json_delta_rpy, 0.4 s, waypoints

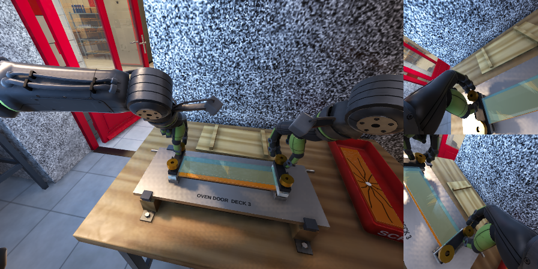R 442 -130 132, 0 0 -100, 90 44 0, 28, tips 14 25 124, 23 68 125, 5 68 125, -10 42 57, -22 41 52. L 439 141 131, 0 0 -100, -99 -14 0, 29, tips 15 -25 124, 24 -69 126, 6 -68 125, -10 -41 62, -21 -39 55. Base. Camera 107 15 429, 79 15 -59, 18 -98 0

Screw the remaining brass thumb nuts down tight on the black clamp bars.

{"right": {"position": {"x": 0.5, "y": -0.4, "z": 0.2}, "rotation": {"roll": 0.0, "pitch": -0.5, "yaw": 40.7}, "grip": 0.28, "thumb": {"thumb_x": -1.0, "thumb_y": 1.4, "thumb_z": -0.1}, "index": {"index_x": 0.3, "index_y": -1.3, "index_z": -0.2}, "middle": {"middle_x": 0.0, "middle_y": -0.1, "middle_z": -0.1}, "ring": {"ring_x": -0.1, "ring_y": 0.1, "ring_z": -0.1}, "little": {"little_x": 0.4, "little_y": 0.0, "little_z": 0.1}}, "left": {"position": {"x": -0.2, "y": -0.2, "z": 0.0}, "rotation": {"roll": 0.5, "pitch": -0.1, "yaw": 41.0}, "thumb": {"thumb_x": -0.6, "thumb_y": 0.4, "thumb_z": 0.1}, "index": {"index_x": 0.2, "index_y": -0.2, "index_z": 0.2}, "middle": {"middle_x": -0.9, "middle_y": 0.8, "middle_z": 0.1}, "ring": {"ring_x": 0.1, "ring_y": 0.5, "ring_z": 3.6}, "little": {"little_x": -0.1, "little_y": -0.2, "little_z": 4.4}}, "base": {"forward": -0.2, "left": -0.3, "turn_left": 0.0}}
